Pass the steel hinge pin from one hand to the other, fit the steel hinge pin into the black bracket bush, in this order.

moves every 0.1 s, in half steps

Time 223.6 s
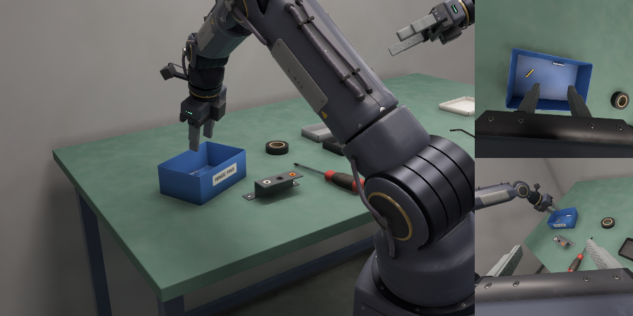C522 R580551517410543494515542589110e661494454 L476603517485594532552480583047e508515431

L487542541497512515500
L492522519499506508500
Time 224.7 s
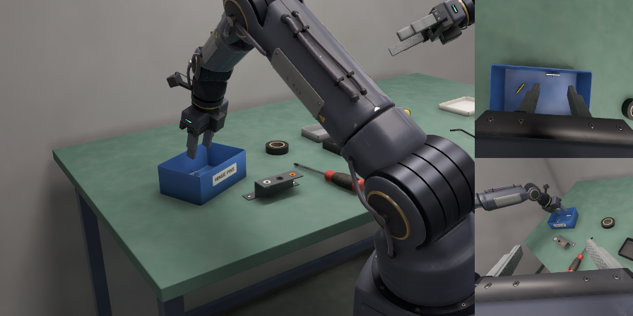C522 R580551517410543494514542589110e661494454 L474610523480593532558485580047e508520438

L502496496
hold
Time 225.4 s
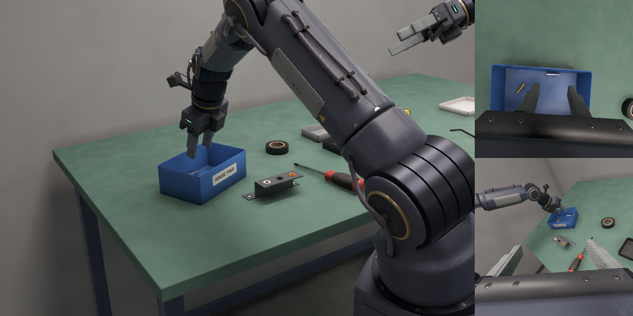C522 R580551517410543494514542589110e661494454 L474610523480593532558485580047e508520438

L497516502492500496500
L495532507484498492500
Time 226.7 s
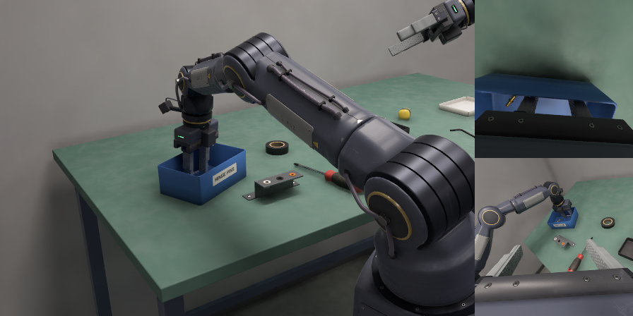C522 R580551517410543494514542589110e661494454 L471627527492600505555500583046e506547455

hold
hold
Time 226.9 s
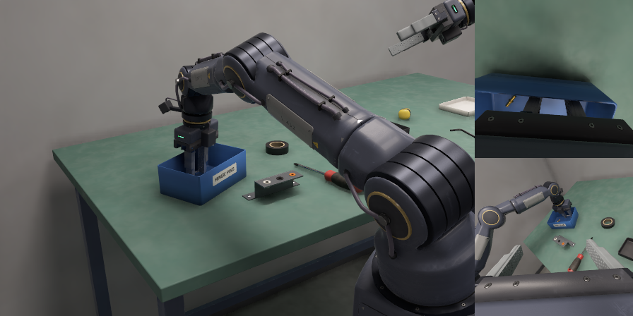C522 R580551517410543494514542589110e661494454 L471627527492600505555500583034e506547455

hold
hold
L500498497500500500493
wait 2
R493502498503498500460 L502492496501500502504
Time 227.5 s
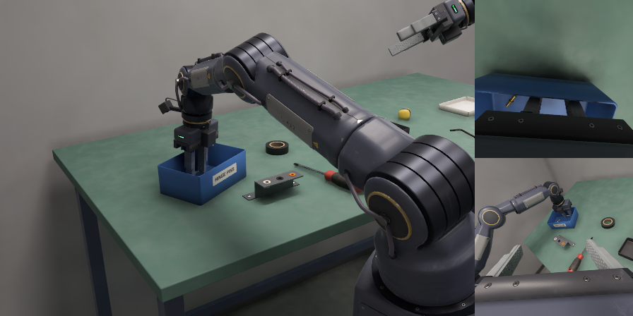C522 R580551517410543494514542590110e661494454 L471627527492600505555500583034e506547455

R483508498505492503460 L503482495
R458522498512482506460 L510460487503502498500
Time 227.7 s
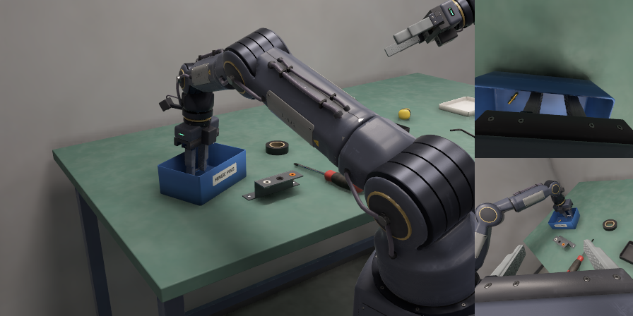C522 R577552517410542491510540591093e660494456 L471624527492600506556500583034e506545455

R433536499520474509460 L519438479508504494500
R412548498526464513460 L532424470519508485500
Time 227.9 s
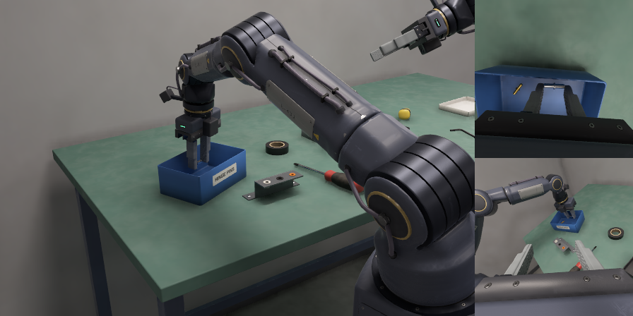C522 R569557517409540485498532595064e657493465 L474617524495599510557495582034e506538451

R399556498530458515460 L547420463530514476500
R393560498531456516462 L553434463539518469500
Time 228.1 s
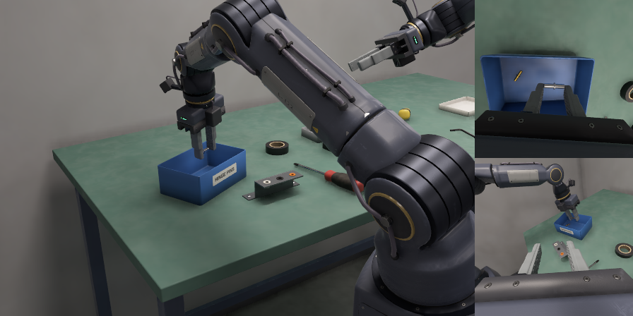C522 R557563518411537474480521596036e649493480 L479609520505597523560479577034e503528440

R398558497530458515500 L554452468541520468500e447466391
R396560498531458516500 L554464468542520466500
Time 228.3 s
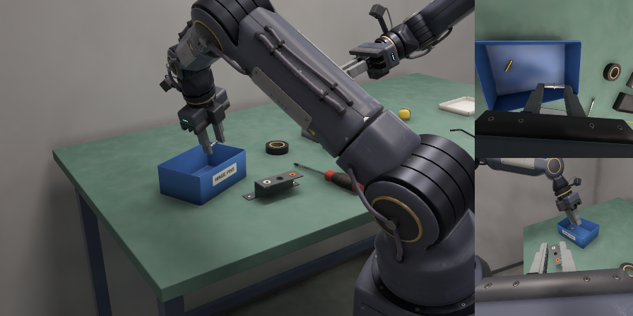C522 R546570518414536464464509593019e640496494 L485604517519591536562461568034e497523428

R398560500531458516500 L553470471544520465500
R395562499532456515500 L553472471545520464500
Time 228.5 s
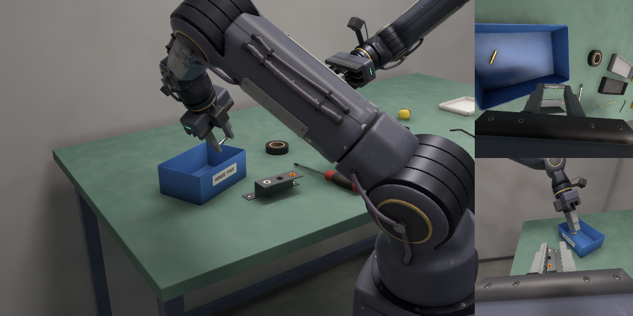C522 R535577518419535454449496586019e629501505 L491601514533581548561443555034e492523418

R395562499532456515500 L550470470544520465500
R395560496531458516500 L546472471539520469500
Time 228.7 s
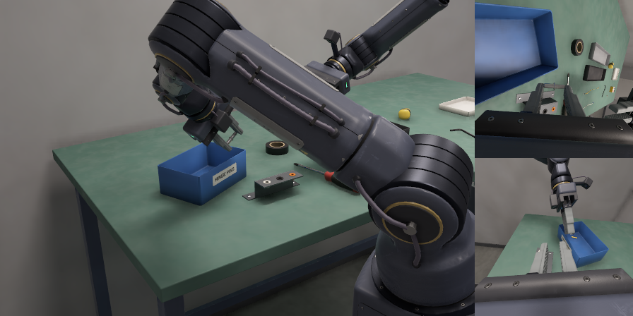C522 R523584518425537445436483575019e618508513 L496598511545569557556428541034e486527409

R398560494531460516500 L539476475533516474500
R407552492528464513500 L525482483522510483500
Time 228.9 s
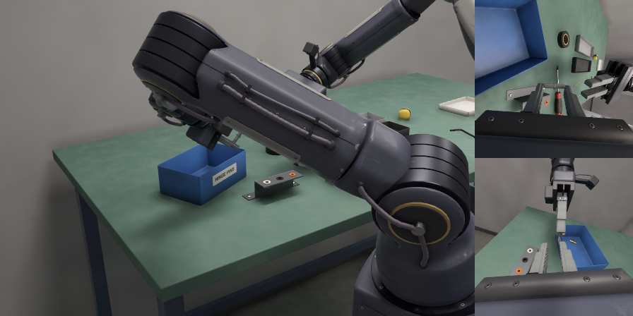C522 R512590517432539438427472562019e607517519 L499596509554558561552420530034e482531402

R422542488523470510500 L514490492513506490500
R448526485513480507500
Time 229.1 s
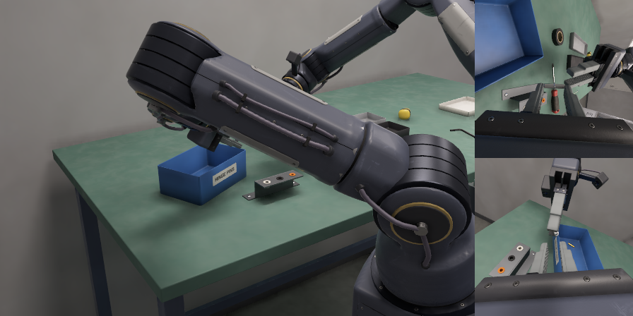C522 R504594516437542434422465552019e598523521 L500596508556554562550418527034e480534400

R472512487507492505500
R491500492504498502500 L502498499
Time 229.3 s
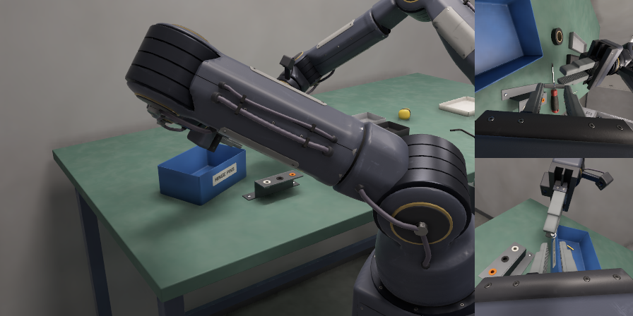C522 R502595515438542434422463550019e595526521 L500596508557554562550417526034e480534400

R498498494
R500498497
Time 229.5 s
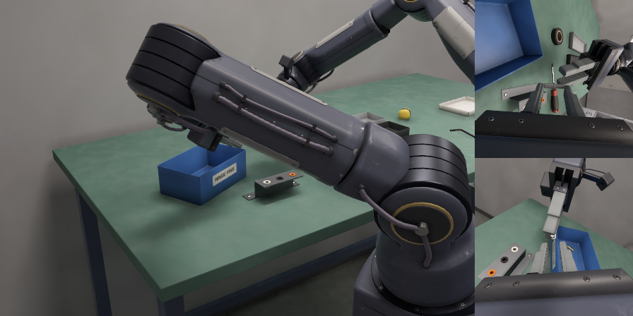C522 R502595514438543434421463549019e594526520 L500596508557554562550418527034e480534400

hold
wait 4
R504498499 L504498499
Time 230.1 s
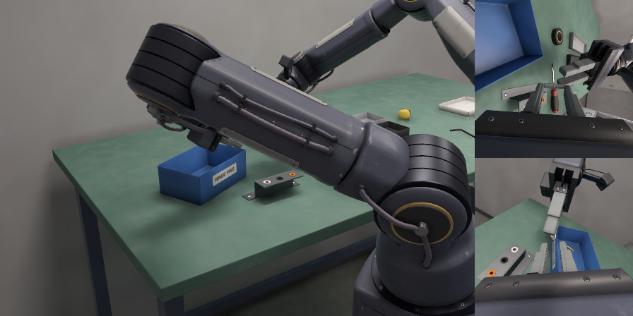C522 R502595514438543434421463550019e594526520 L500596508557554562550418527034e480534400

hold
L503498500
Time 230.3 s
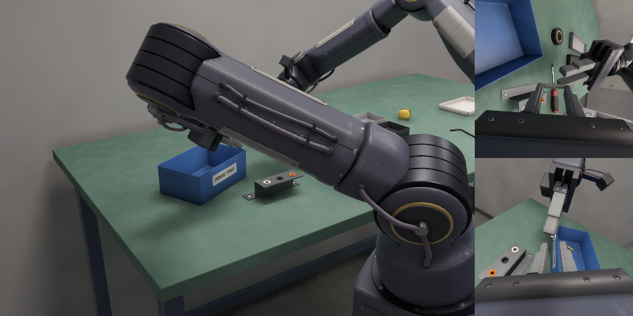C522 R502595514438543434421463550019e594525520 L500596508557554562550418527034e480534400

hold
hold
R502498496500502500500
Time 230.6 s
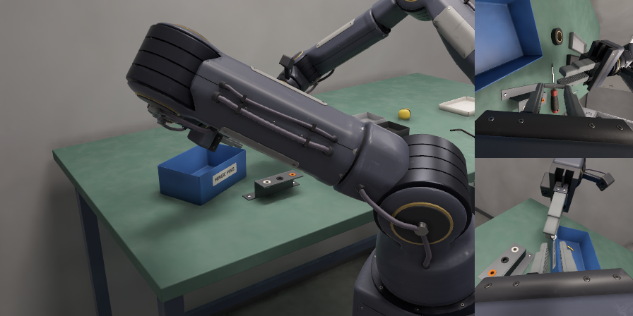C522 R502595514438543434421463550019e594525520 L500596508557554562550418527034e480534400

R499496493497502500500
R494496487496504498500
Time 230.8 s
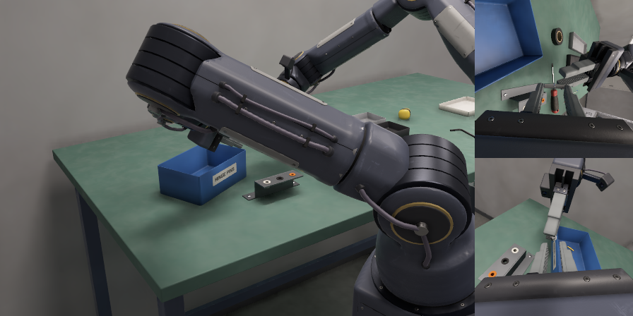C522 R502595514438542434422464551019e595525520 L500596508557554562550418527034e480534400

R492498483498506497500
R493498485499506498500
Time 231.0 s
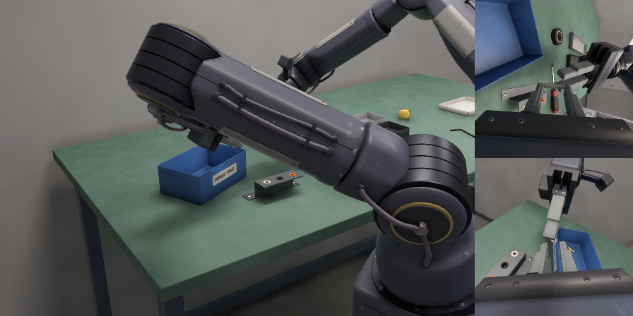C522 R501595512437542435423465553019e594525520 L500596508557554562550418527034e480534400

R496498488
R501498494498502501500
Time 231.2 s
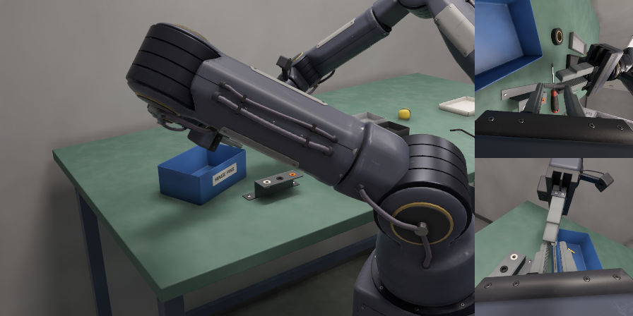C522 R500595511436542436423466554019e594524519 L500596508557554562550418527034e480534400

R502498499
hold
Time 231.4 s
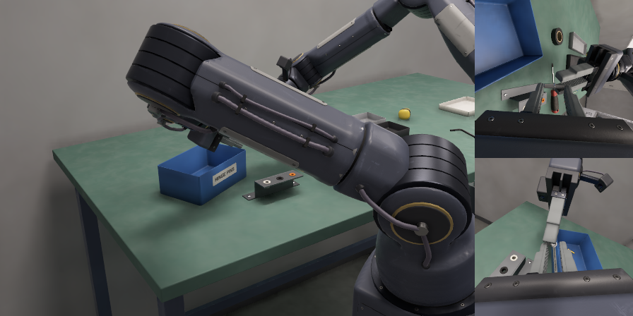C522 R500595511435541436424466555019e595524519 L500596508557554562550418527034e480534400

R502498499500500500481
hold
hold
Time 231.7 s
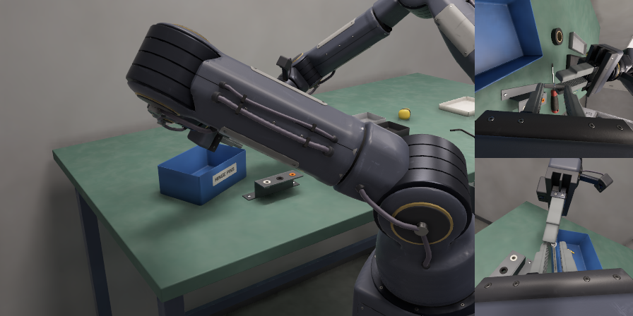C522 R500595511435541436424466555019e595524519 L500596508557554562550418527034e480534400

hold
hold
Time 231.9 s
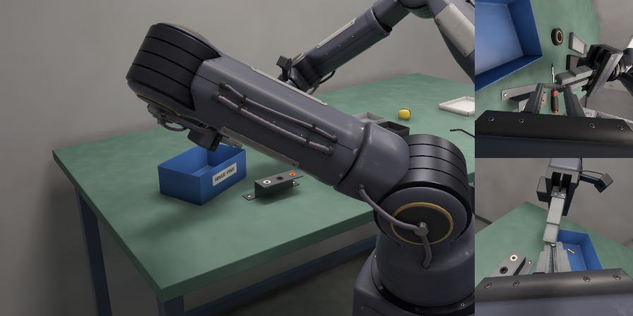C522 R500595511435541436424466555007e595524519 L500596508556554562550418527034e480534400

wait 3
L503498498500500500518
hold
hold
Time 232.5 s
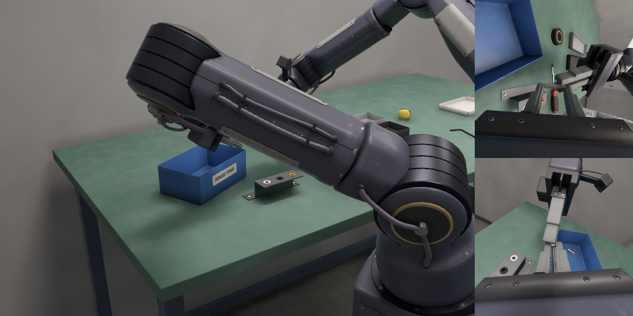C522 R500595511436541436424466555007e594524519 L500596508556554562550418527034e480534400

L503500500
hold
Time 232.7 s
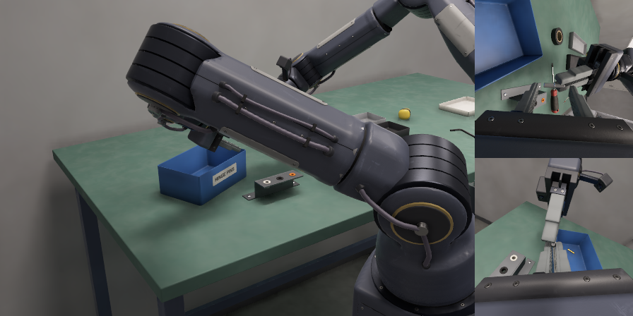C522 R500595511435542436424466555007e595524519 L500596508557554562550418527052e480534400

hold
R503500498500502497500 L502496496
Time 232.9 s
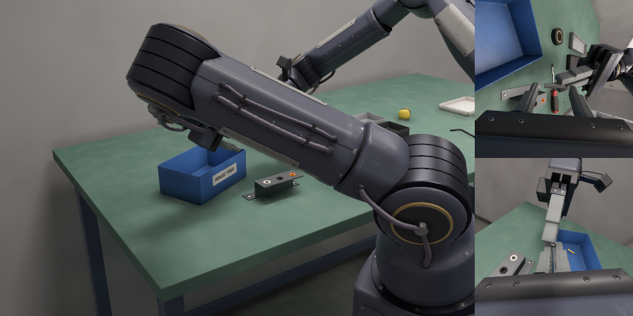C522 R500595511435541436424466555007e595524519 L500596508557554562550418527052e480534400

R506502495501504494500 L499494493
R517506492504510486500 L495488484
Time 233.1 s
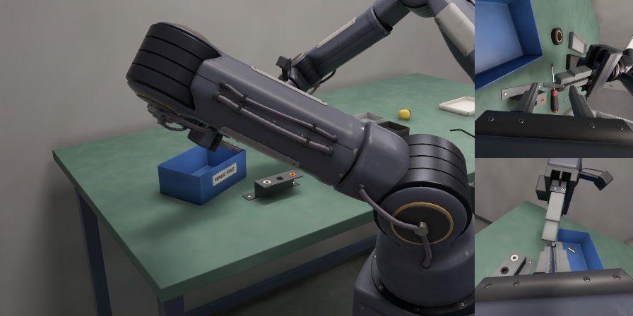C522 R500595510435543437424467556007e595523519 L500595508557554562550418527052e480534399

R528510488507520474500 L490480472500498503500
R539516482510528464500 L483478460495496509500
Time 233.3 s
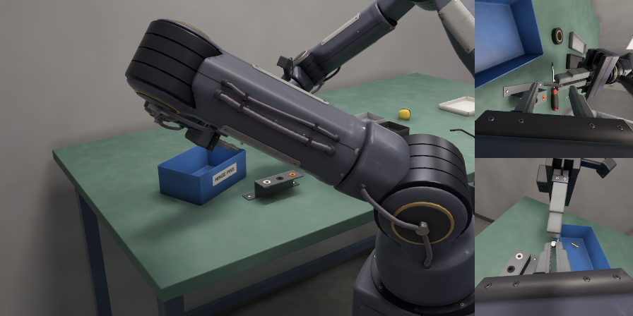C522 R503596509435550443425473560007e596518515 L499593505556555562550418527052e481532397

R545520480510532458500 L478482453490494516500
R548522480509532457500 L473486453485490522500
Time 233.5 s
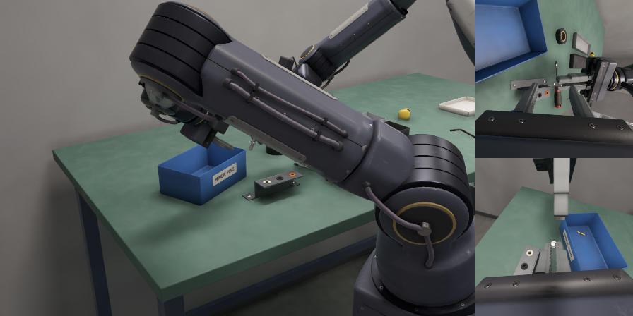C522 R507599507438562452429482568007e598511509 L496592500551560561554422531052e484527393

R551522480511534456500 L469488451481488528500
R551524480511534456500 L469488448480488529500
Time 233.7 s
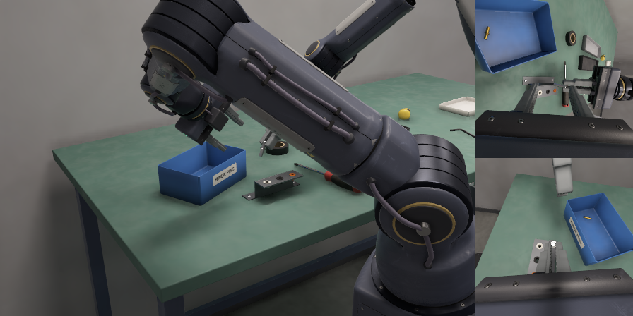C522 R513601505443573462436490577007e599506501 L493590495542569559560430539052e489519391

R548528480512532457500 L469488448480488529500
R540530483510526464500 L467488449480488529500
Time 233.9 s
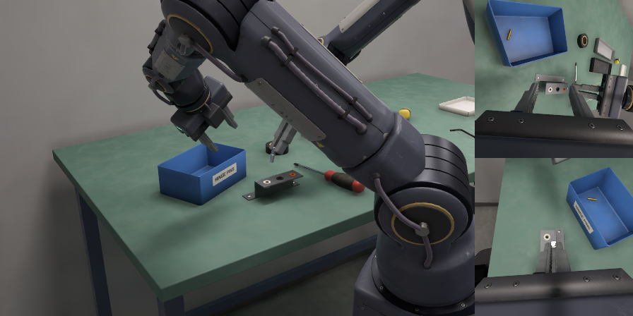C522 R518604503452583472445496583007e597502493 L489589489531577556565440547052e495513389

R530528489507518477500 L466488448478486530500
R518524496503510488500 L466488448478488530500
